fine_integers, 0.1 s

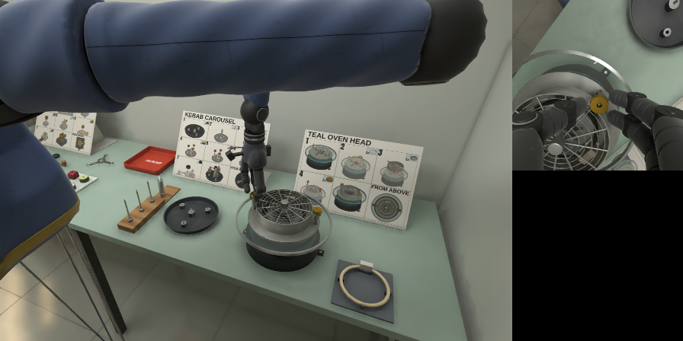R 532 -420 190, -1 0 -100, 77 63 -1, 27, tips 0 -25 177, 15 24 178, -15 24 178. Base. Camera -155 -699 725, 79 31 -53, 37 -93 0
53221,-41975,19049,-13399,-28316,22,2675,0,-2518,17670,1517,2404,17781,-1517,2408,17801,0,0,0

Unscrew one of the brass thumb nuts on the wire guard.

53185,-41858,18919,-19119,-24864,22,2684,0,-2515,17666,1517,2460,17781,-1517,2384,17802,-1,0,2
